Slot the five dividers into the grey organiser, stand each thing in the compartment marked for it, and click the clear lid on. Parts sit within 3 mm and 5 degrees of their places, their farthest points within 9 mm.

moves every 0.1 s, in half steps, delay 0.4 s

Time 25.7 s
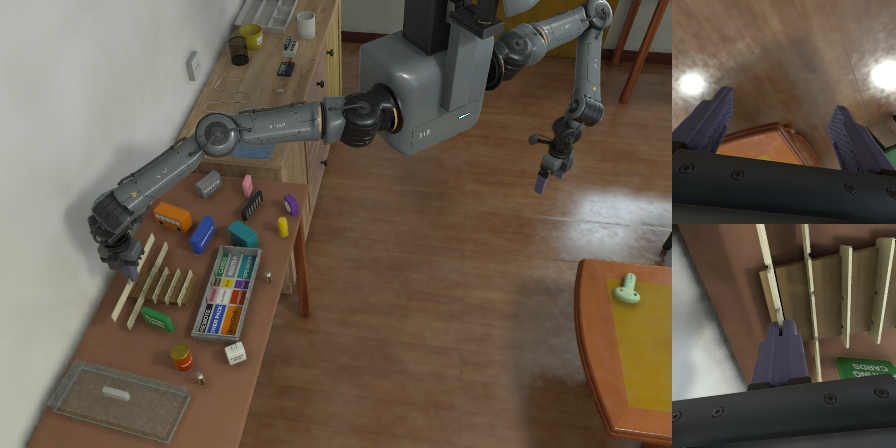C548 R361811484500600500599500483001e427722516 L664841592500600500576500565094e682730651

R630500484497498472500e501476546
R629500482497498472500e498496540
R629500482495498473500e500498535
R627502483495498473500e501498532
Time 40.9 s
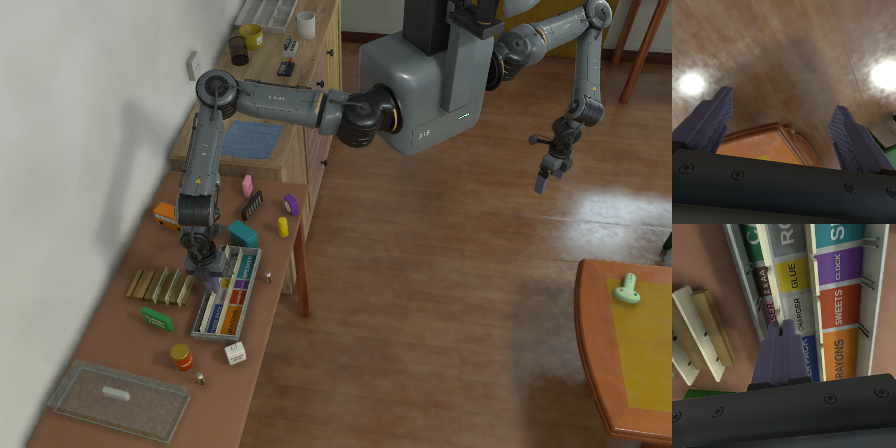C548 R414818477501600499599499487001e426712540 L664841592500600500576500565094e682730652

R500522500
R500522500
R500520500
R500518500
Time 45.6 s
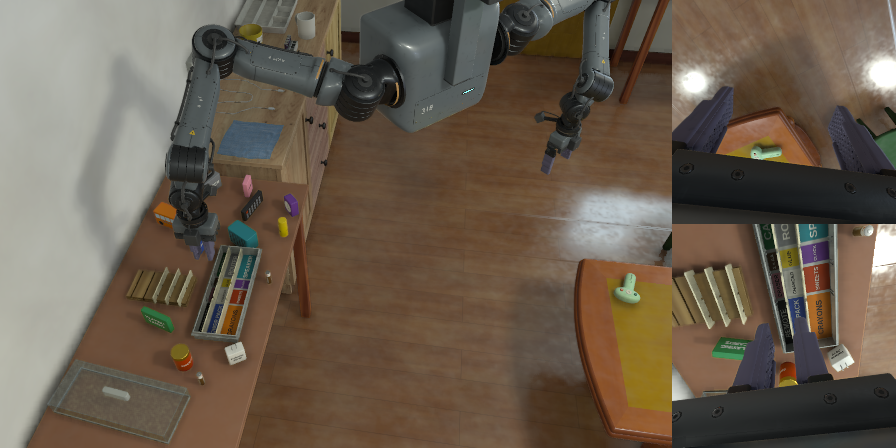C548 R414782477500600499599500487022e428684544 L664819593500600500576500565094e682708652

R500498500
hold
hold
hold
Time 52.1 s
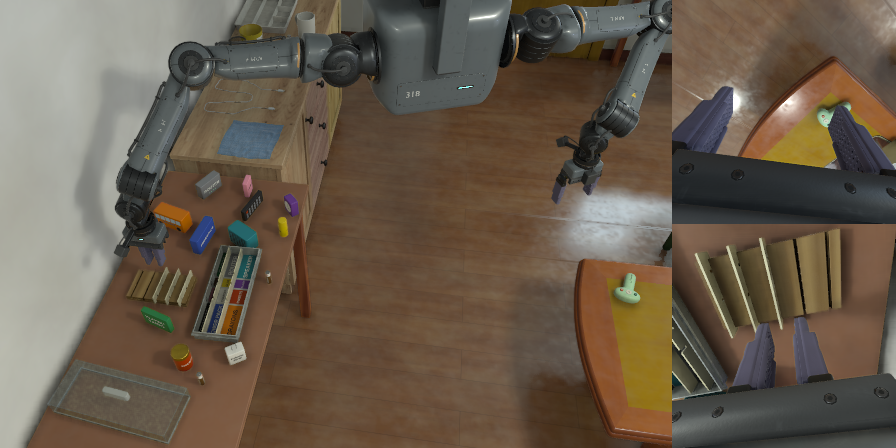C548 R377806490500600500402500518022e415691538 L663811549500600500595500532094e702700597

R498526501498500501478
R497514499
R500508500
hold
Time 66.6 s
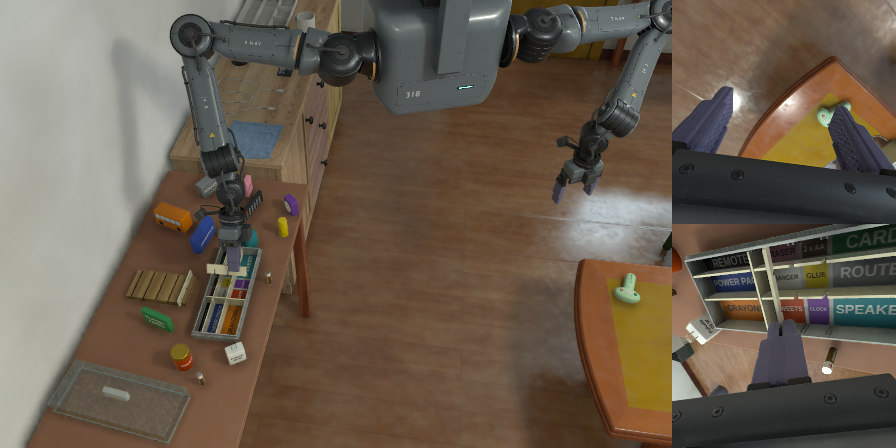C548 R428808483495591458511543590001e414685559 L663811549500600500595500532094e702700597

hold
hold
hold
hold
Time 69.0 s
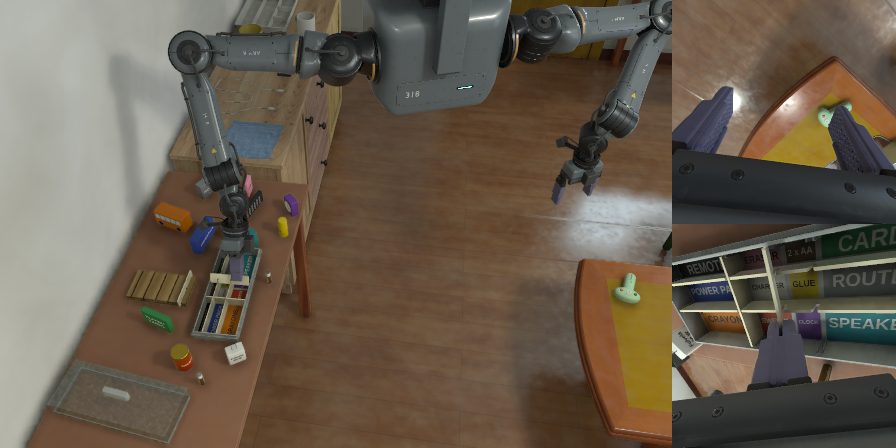C548 R429816483496592462512539591001e413691552 L663811548500600500595500532094e702700597

R500522500526500494500
R501522502515500494500
R501520502
hold
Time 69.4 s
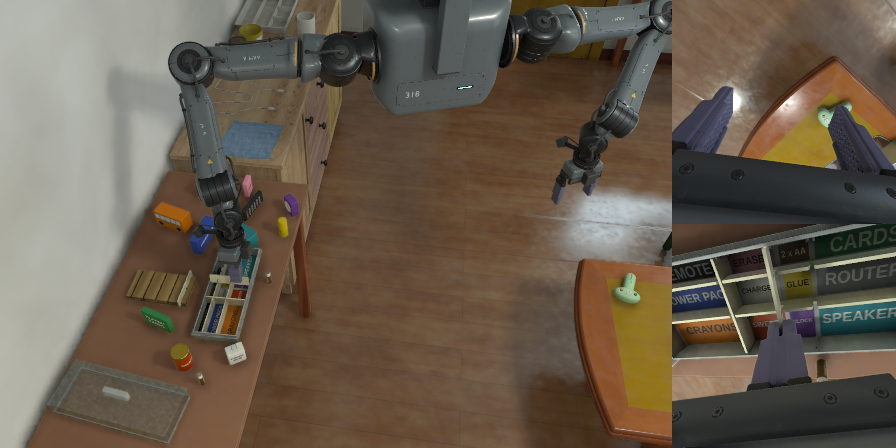C548 R428816482499599487512513598001e414696544 L663811548500600500595500532094e702700597

hold
R501514502499502491500
R499512503497502490500
R499510503484500493500
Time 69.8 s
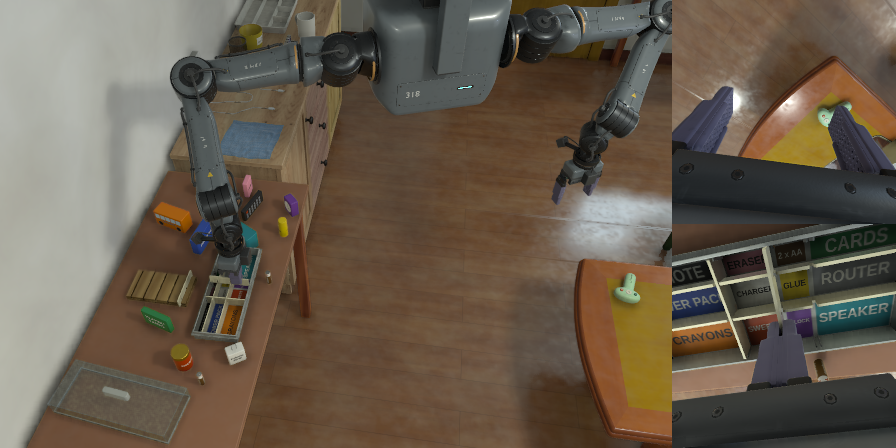C548 R428816482498600500512500599001e415700538 L663811549500600500595500532094e702700597

R500510504469500495500
R500510504463502496500
R501510506461502497500
R501512506461502497500e497480539
R501512506465502495500e498488529
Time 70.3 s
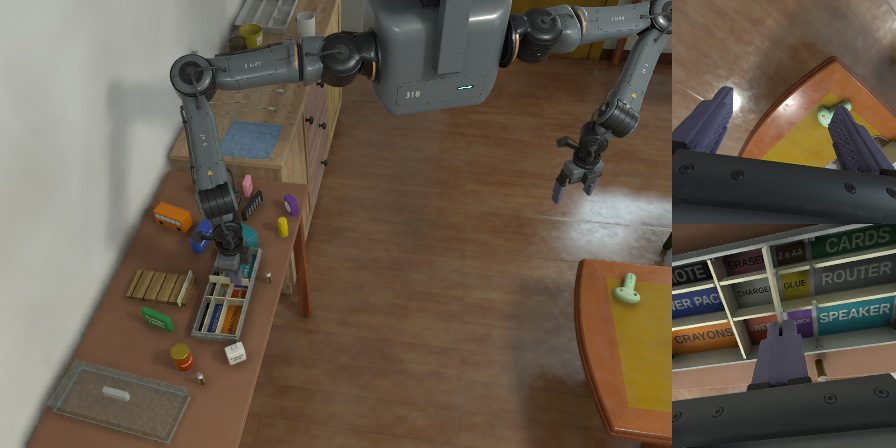C548 R428816482498600495512505599001e414699540 L663811549500600500595500532094e702700597

R501512506478502494500e499496514
R502514508
R501514509
R502514511
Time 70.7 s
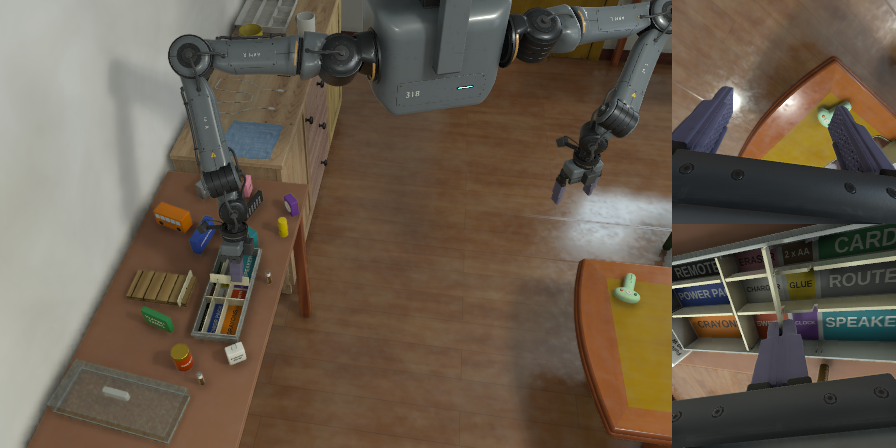C548 R428816483495594467511534593001e413692550 L663811549500600500595500532094e702700597

hold
R502516511506500494500
R503516510512500493500
R502516508521500492500
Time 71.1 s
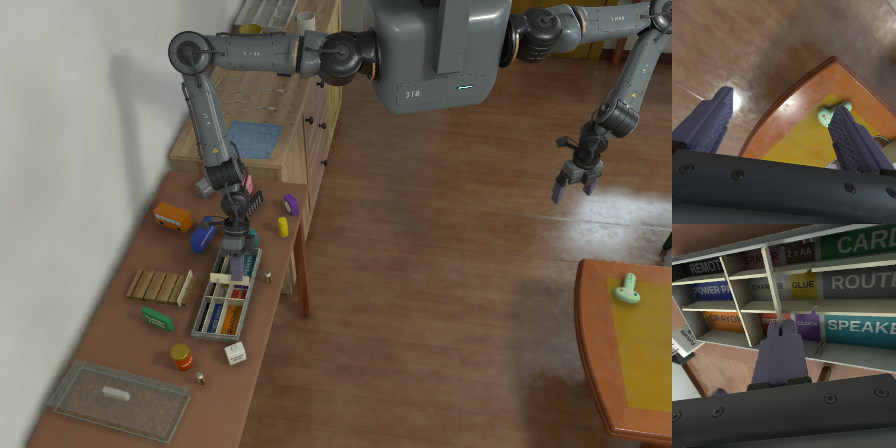C548 R429817483494590456511544589001e413691553 L663811549500600500595500532094e702700597

R501516506530500492500
R500516504536500490500
R501518502538500489500
R500516500538500489500
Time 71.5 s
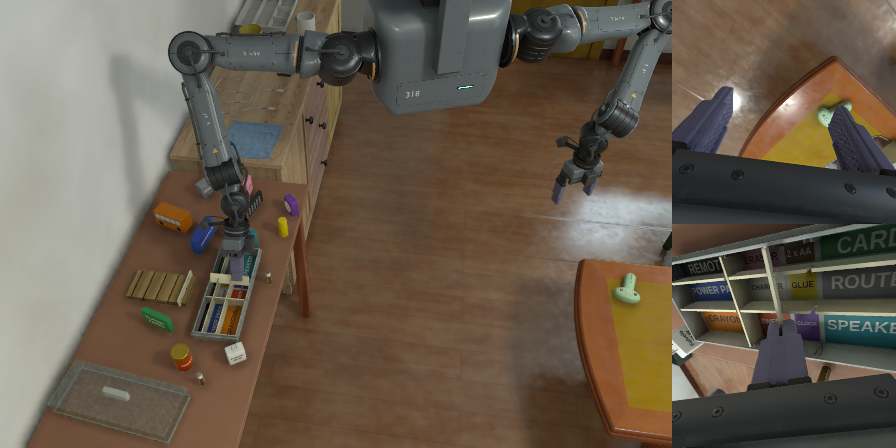C548 R429817483494591459511542590001e413691552 L663811548500600500595500532094e702700597

R500514500533500492500
R499510498525500492500
R500506500515498494500
hold
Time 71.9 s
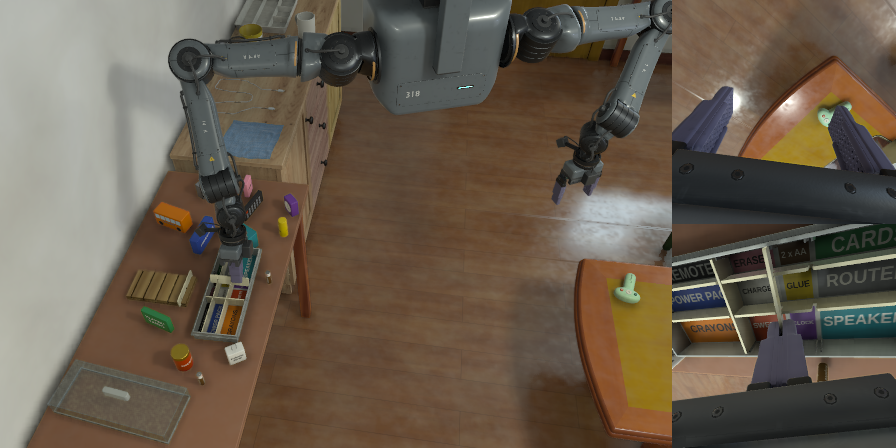C548 R428817483497598481513520597001e413695546 L663811548500600500595500532094e702700597

hold
R500510500
R500516500
R500520500
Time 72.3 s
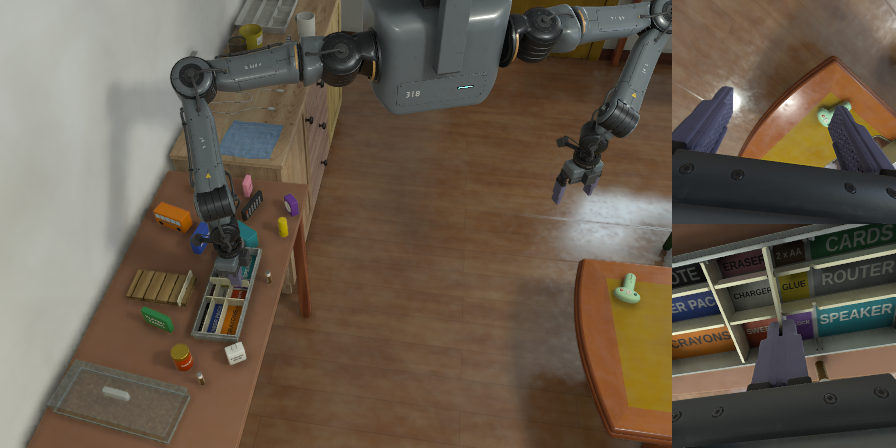C548 R428818482501600500513500599001e415701538 L663811549500600500595500532094e702700597

R500520500
R500518500
R500516500499500498500
hold
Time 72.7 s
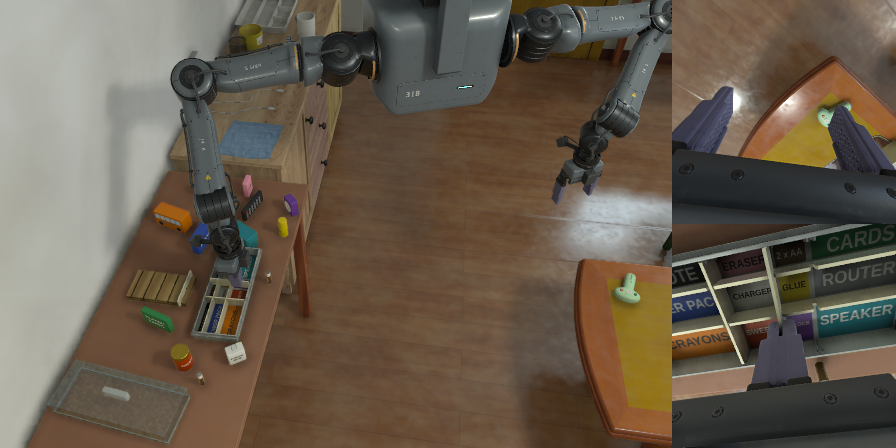C548 R428819482501600500513500599001e415701537 L663811549500600500595500532094e702700597

hold
R501514502
R501518502
R501522502
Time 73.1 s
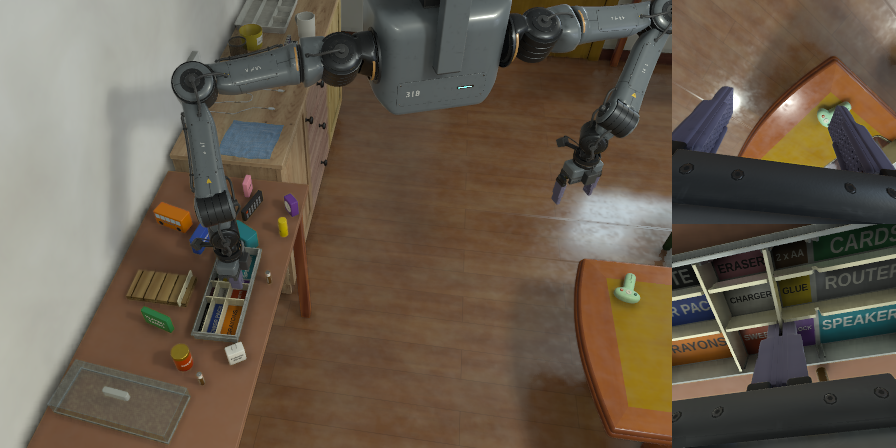C548 R428821482502600500513500599001e415702536 L663811549500600500595500532094e702700597

hold
R501524502
hold
hold
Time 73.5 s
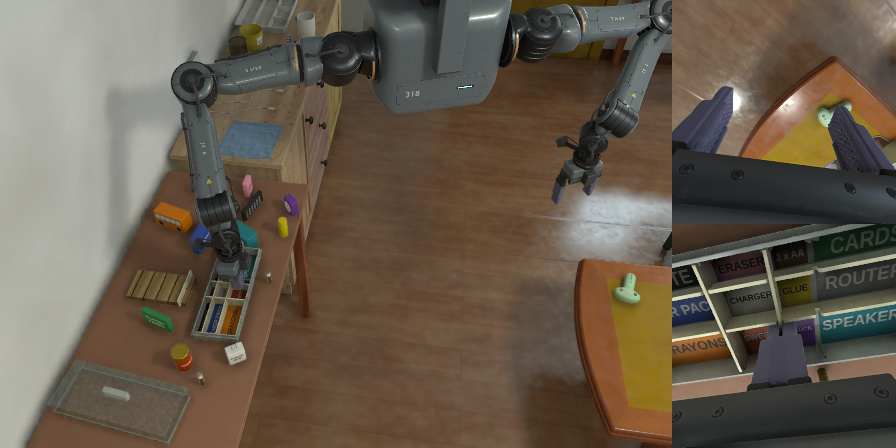C548 R428822482501600500513500599001e415702536 L663811549500600500595500532094e702700597

R501516502
R501508502500500496512
R501506502
hold
R500504500499500498500
hold
R500494500
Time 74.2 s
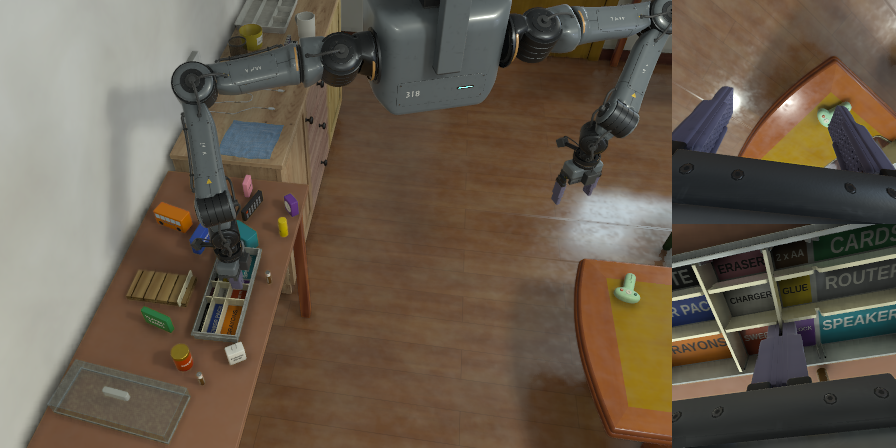C548 R428821482501600500513500599001e415702536 L663811549500600500595500532094e702700597

R501484502
R500464500500496500500
R500448500500490500509
R497440499500468500500
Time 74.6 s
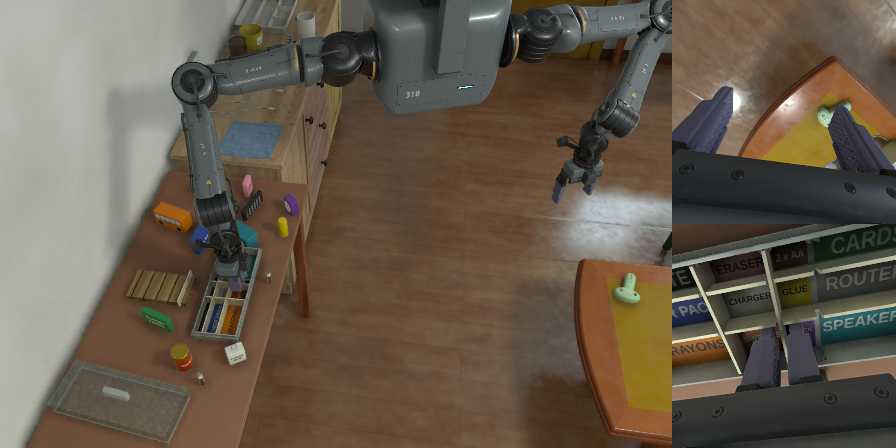C548 R428822482502600500513500599013e415702536 L663811549500600500595500532094e702700597

R494442501500446500500
R480448502500438500500
R463458504501436502500
R445476505501436502500
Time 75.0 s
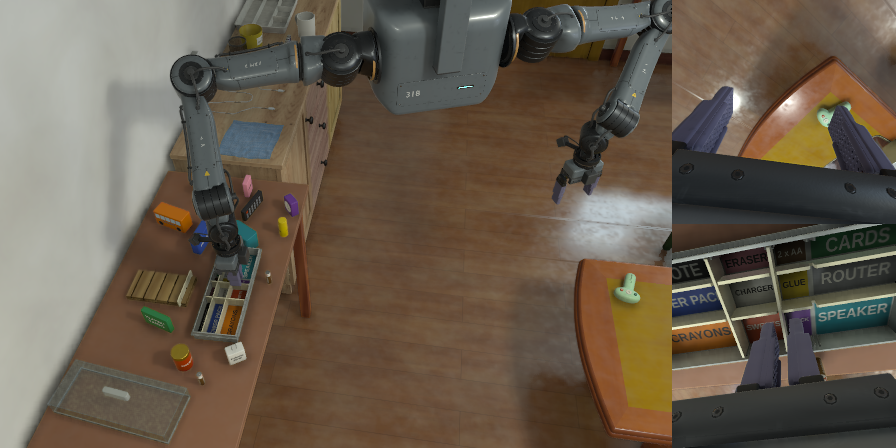C548 R428815482502600499509500600013e414699539 L663811549500600500595500532094e702700597

R436492505500436500500e498496513
R430498507500434500500e499498510
R428500508498434501500e500496504
R430500507498436501500e499496505
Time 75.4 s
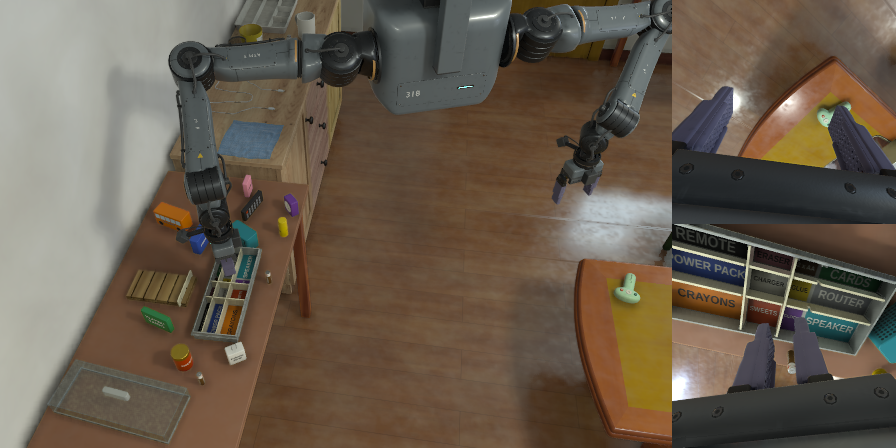C548 R424803483501600500465500594022e414695544 L663811549500600500595500532094e702700597

R432502508498436501500
R438508504498436501500
R447514506498442501500
R469518502498462501500
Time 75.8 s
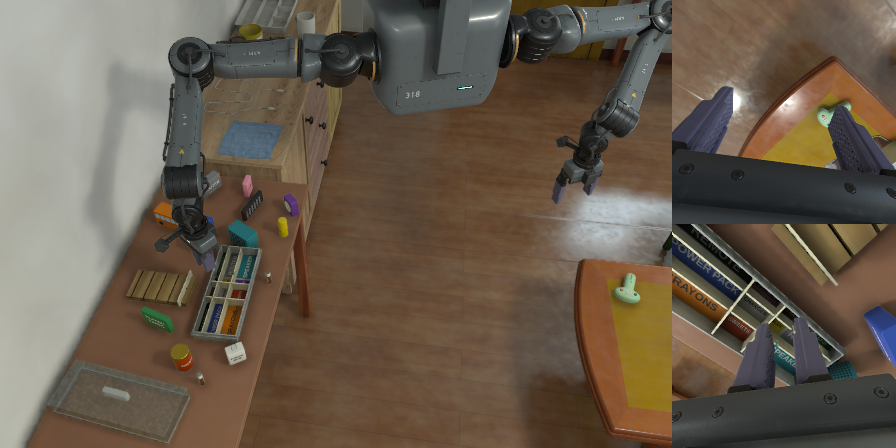C548 R409802484501600501425500566022e413693546 L663811549500600500595500532094e702700597

R488520503501484502500
R496514500
hold
R500500500
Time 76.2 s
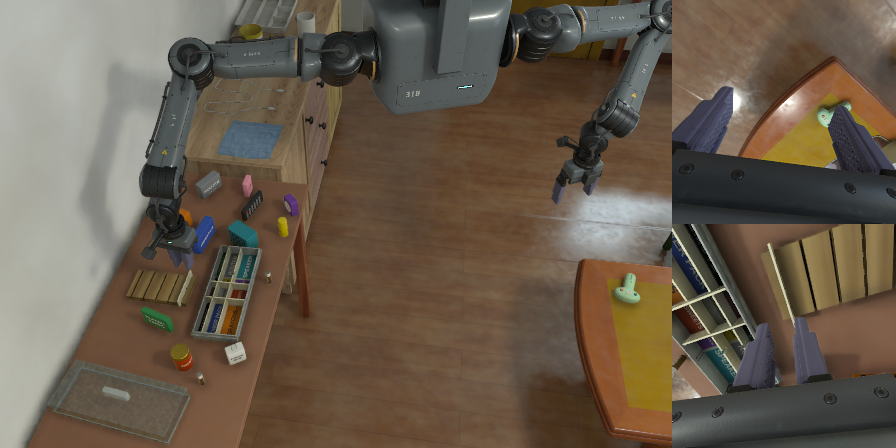C548 R395803486500600500403500524022e414694545 L663811549500600500595500532094e702700597

hold
hold
hold
hold
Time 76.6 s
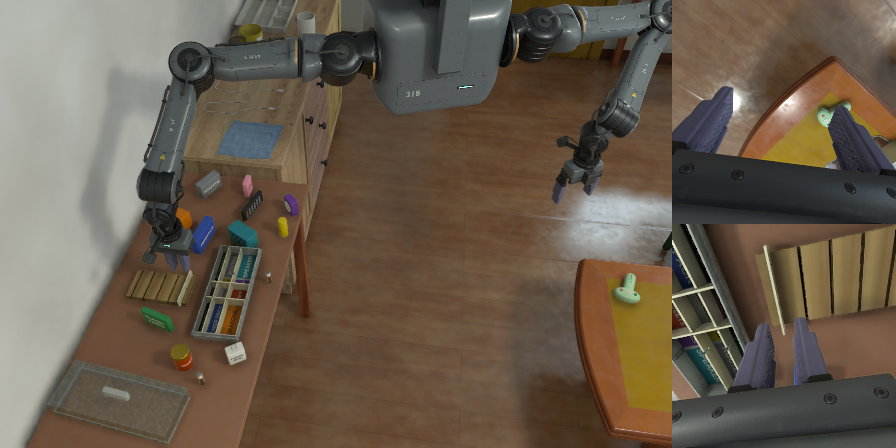C548 R393806486500600500401500517022e414695544 L663811549500600500595500532094e702700597

R504510500
R506522499
R506542499
R504554500
R503550501
R500538500497500499478
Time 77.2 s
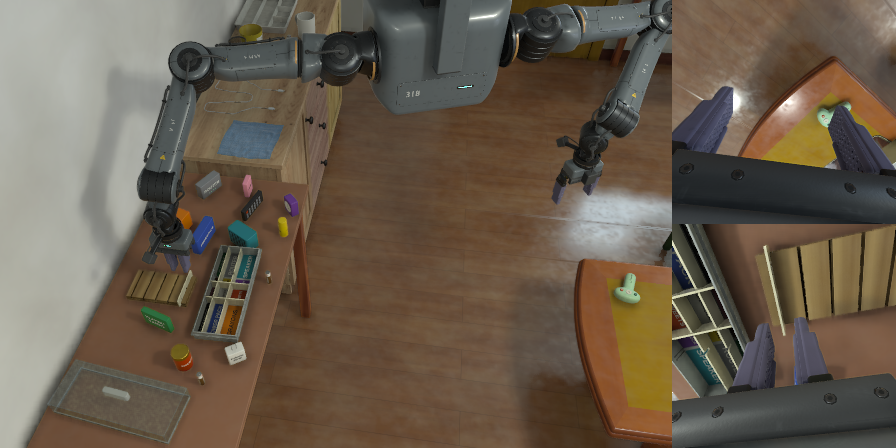C548 R393807486500600500402500517022e414695544 L663811549500600500595500532094e702700597

R499524498
R500512500
hold
hold
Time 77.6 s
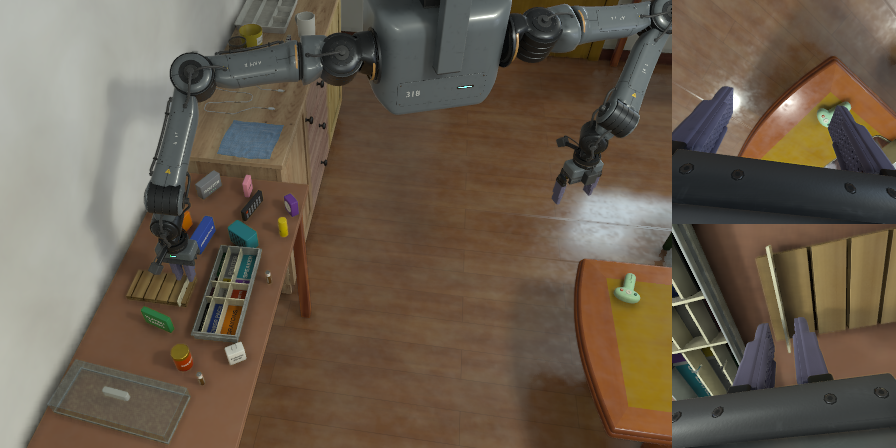C548 R395817486500600501402500517022e414699539 L663811549500600500595500532094e702700597

hold
hold
hold
R500496500
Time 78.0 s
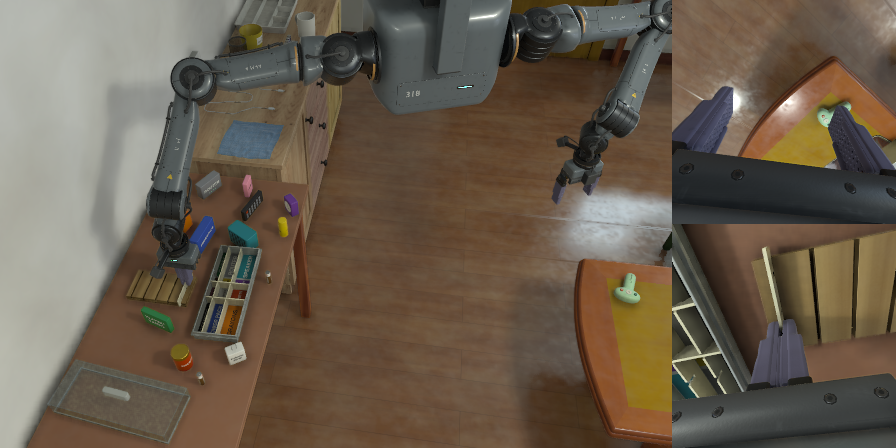C548 R394820486500600499402500517001e415700538 L663811549500600500595500532094e702700597

R500488500
R500466500
R500444500
R508430502501510497500
R521432504500524493500
R535456507497542488500
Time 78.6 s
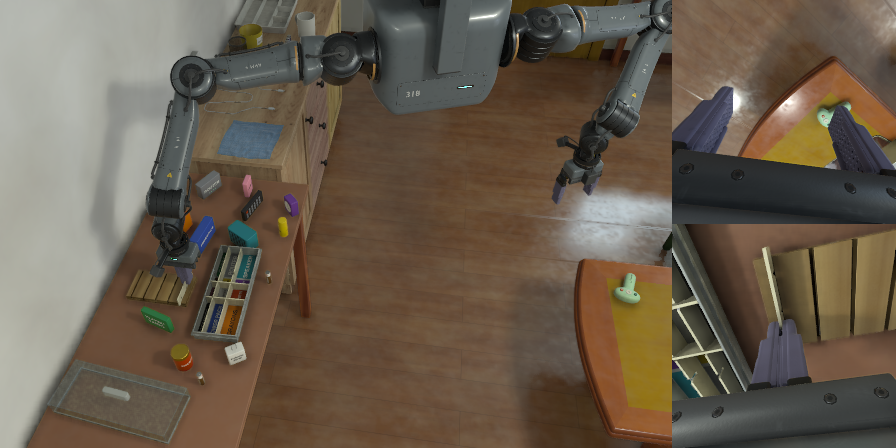C548 R395818486500600499402500517001e414700539 L663811549500600500595500532094e702700597

R547480509494556485500e497486539
R553494511493562483500
R552500509491562485500
R549502508487562487500
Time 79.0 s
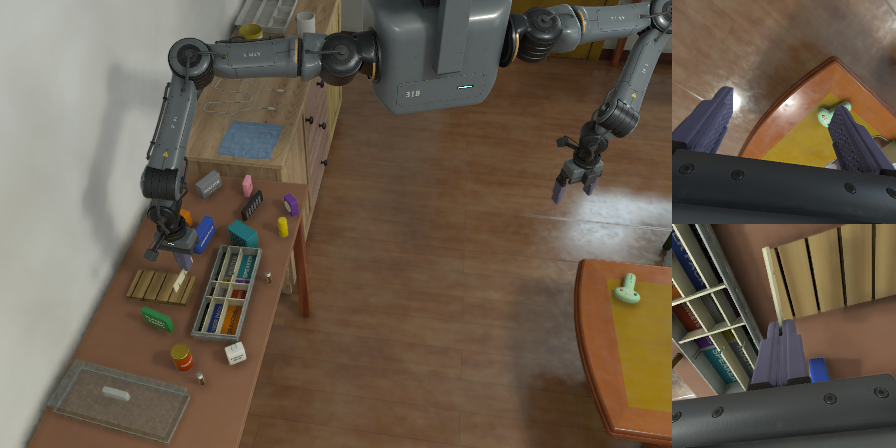C548 R398804486503600498405504530001e414693545 L663811549500600500595500532094e702700597

R550500505486562488500
R549498508486562488500
R548498506485562490500e506496553
R546498507483562494500e507500551
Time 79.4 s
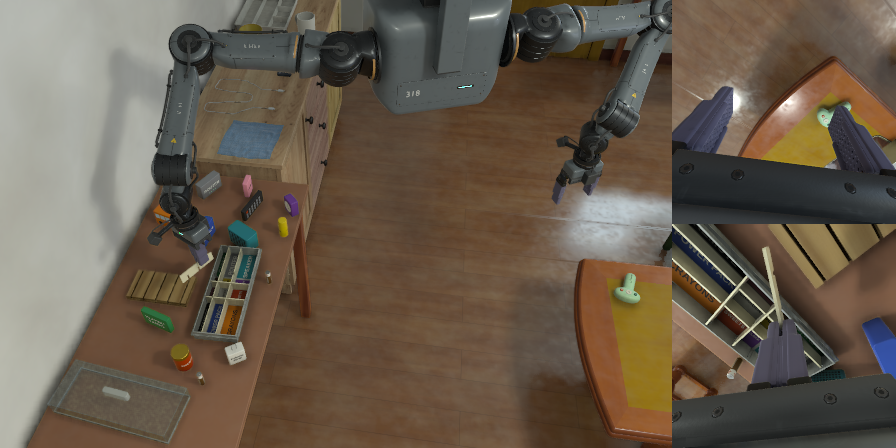C548 R409803488512599488429517569001e413690554 L663811549500600500595500532094e702700597

R545500508482562497500e507502547
R542504508482560497500e505506536
R538510505485554498500e502512520
R526532505490534499500
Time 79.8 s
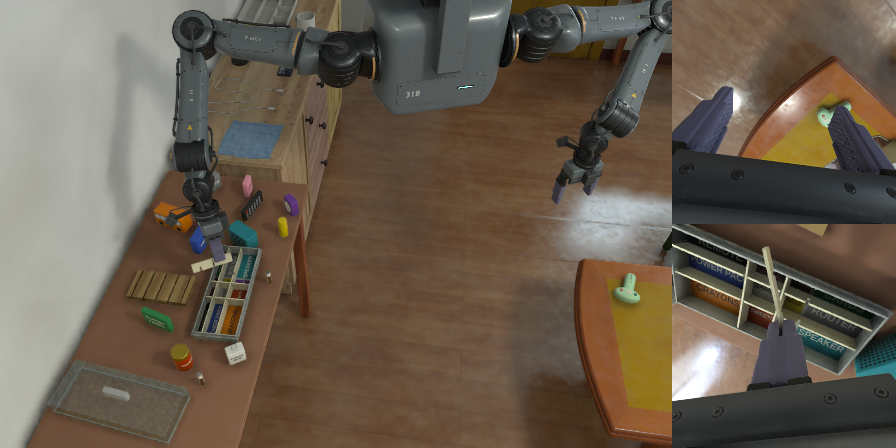C548 R420803490509595471470530591001e414687565 L663811549500600500595500532094e702700597

R514550504
R505544501
R501528502
R498512501
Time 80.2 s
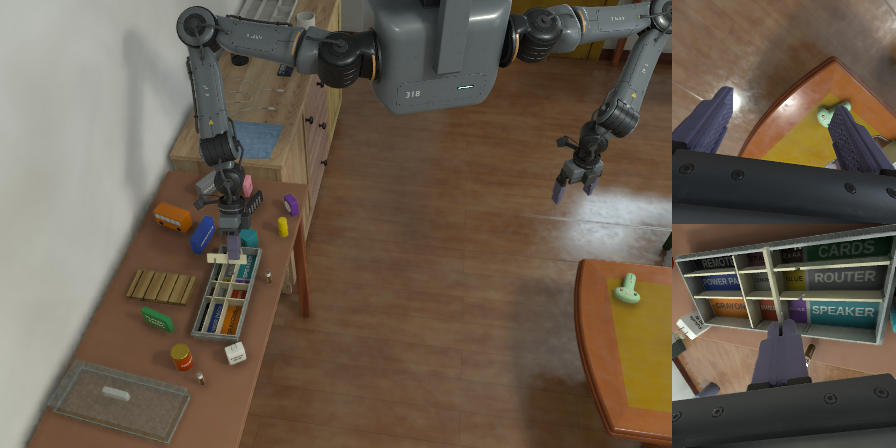C548 R429805491496591458510542590001e415689573 L663811549500600500595500532094e702700597

R500504500
hold
hold
hold
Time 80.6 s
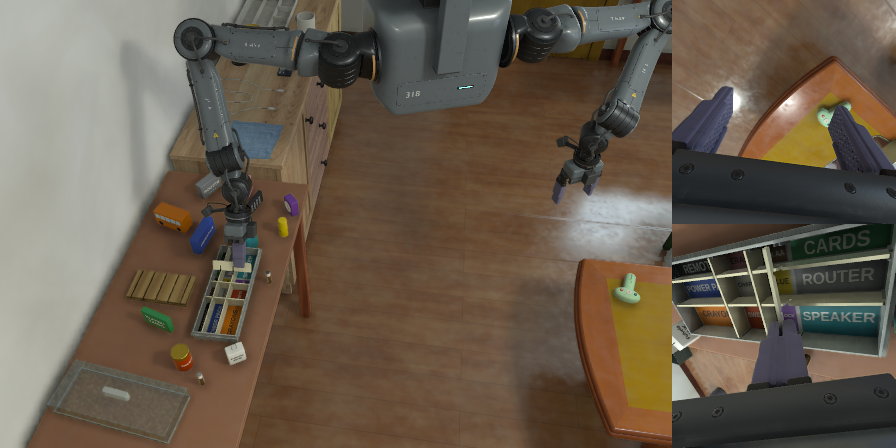C548 R430813492495591458512542590001e414692567 L663811549500600500595500532094e702700597

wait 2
R500504500
R500508500
R500510500
R499510503
R499512503
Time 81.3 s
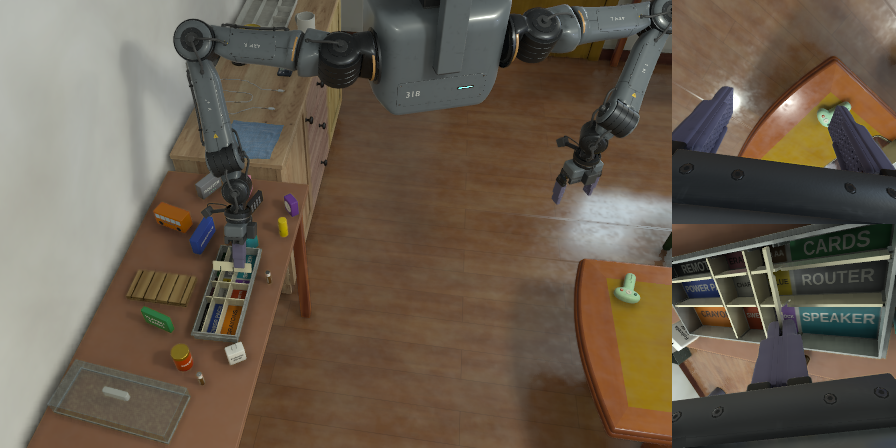C548 R430813491495590458511543590001e414692567 L663811549500600500595500532094e702700597

R500512500
R500518500
R501518502
R500516504
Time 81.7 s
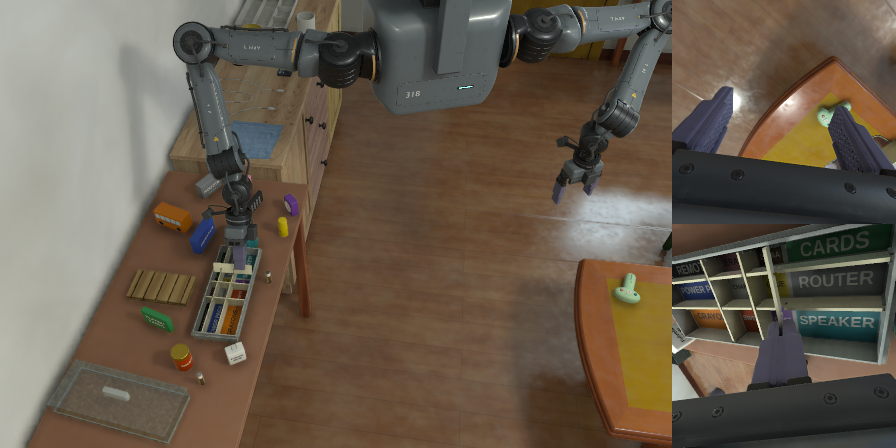C548 R430815492495590458511543590001e414693565 L663811549500600500595500532094e702700597

R501518506
R501518509
R502518511505500497500
R502518511514500496500
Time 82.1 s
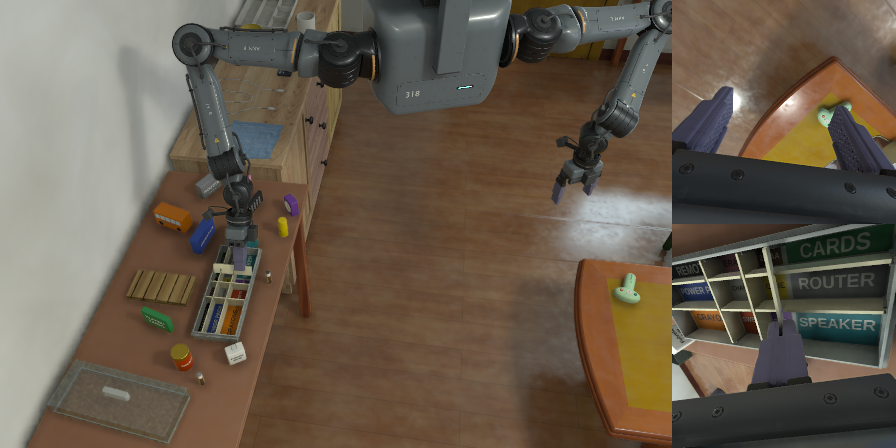C548 R430816491494590457511544589001e413693564 L663811549500600500595500532094e702700597

R502518508523500496500
R501520506531500493500
R502520503535500493500
R501520502538500494500
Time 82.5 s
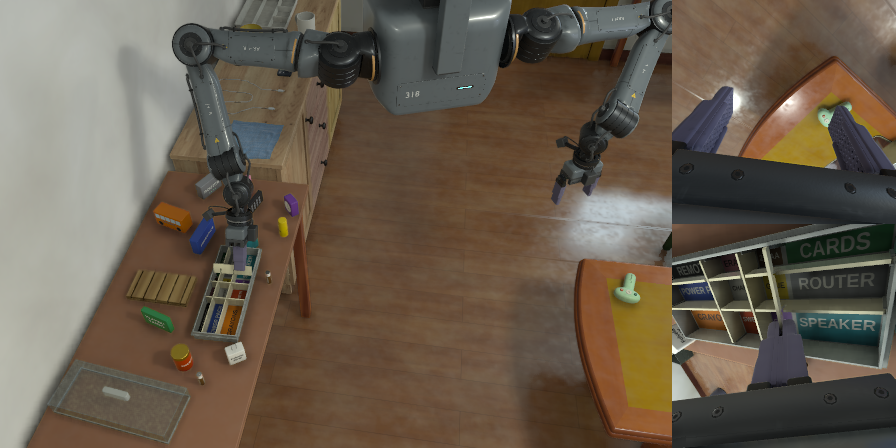C548 R430816492494590457511543589001e413693565 L663811548500600500595500532094e702700597

R500520500539500491500
R499518498533500490500
R500518500526500489500
R500514500515498491500
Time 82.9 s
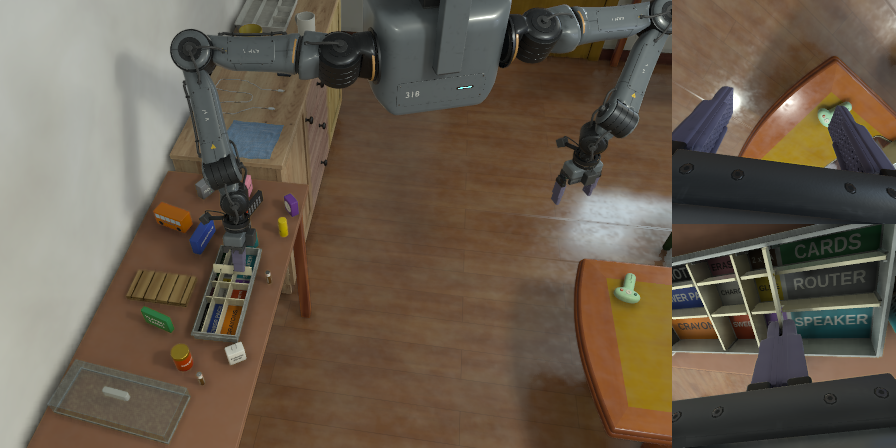C548 R429816491495597477512523597001e413695559 L663811549500600500595500532094e702700597

hold
hold
hold
R501512502
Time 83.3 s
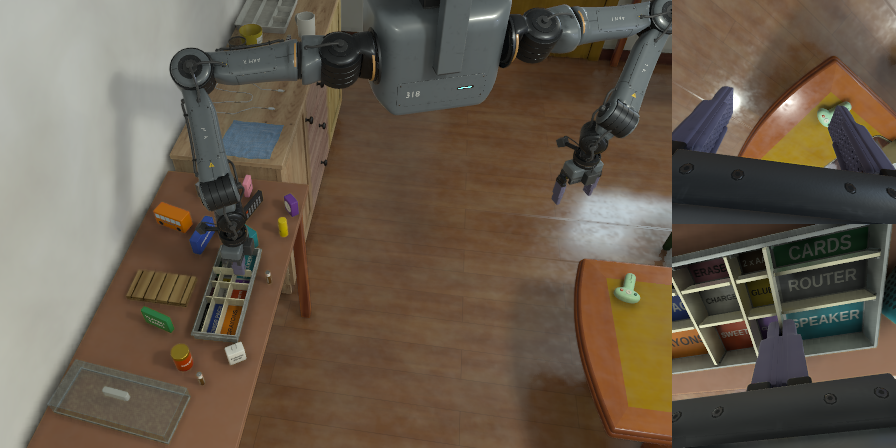C548 R429817490498600499513501599001e413699545 L663811549500600500595500532094e702700597

R501518502
R501520502
R501520502
R501520502500500496500
R501518502
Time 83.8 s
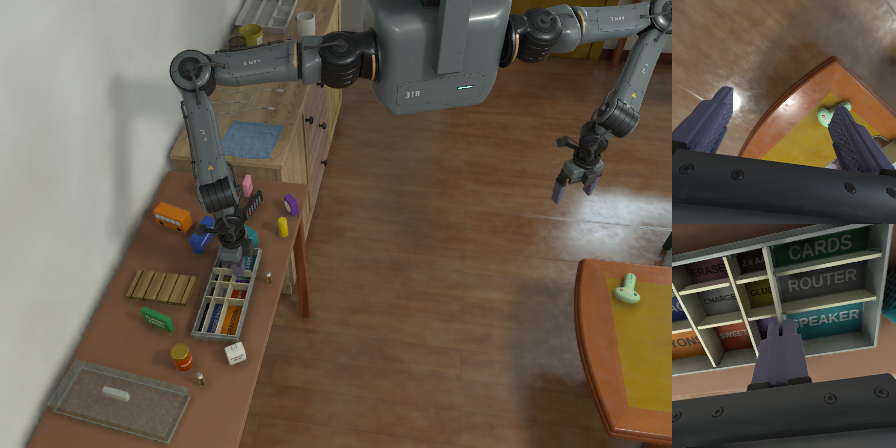C548 R429818490500600500513500599001e414700544 L663811549500600500595500532094e702700597

R501514502499500498500
R501510502
hold
hold
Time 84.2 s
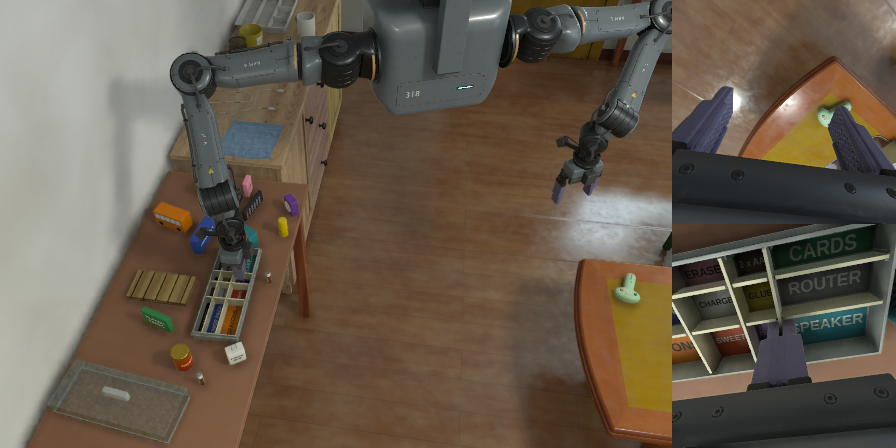C548 R429821490501600500512500599001e414701542 L663811549500600500595500532094e702700597

R500500500500500500500
hold
hold
hold
R500500500500500500512
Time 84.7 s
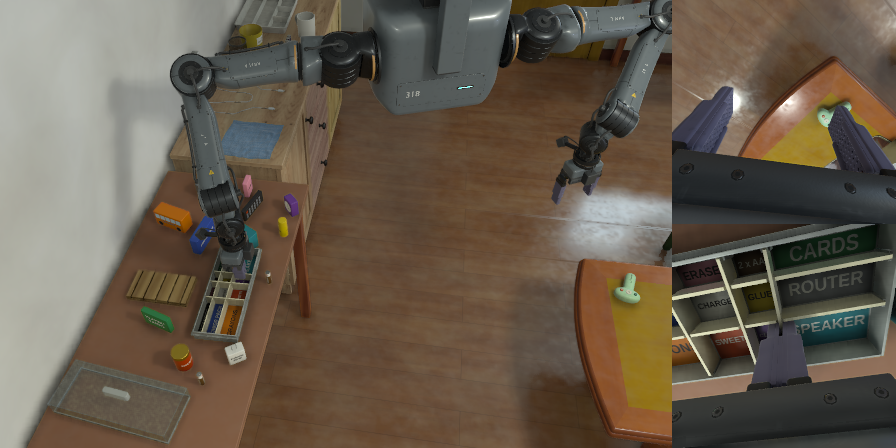C548 R429821490500600500513500599001e414701542 L663811549500600500595500532094e702700597

hold
hold
hold
hold
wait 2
